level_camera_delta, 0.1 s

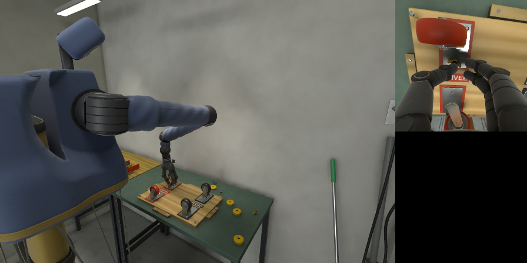R -213 752 1343, 9 100 2, 84 -6 -55, 13, tips 0 -18 176, 15 17 177, -15 16 178. Base. Camera 826, 0 26 97, 100 1 0

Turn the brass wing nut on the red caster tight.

R488502504496497507489t500509497i500494498m500493498 B500500500
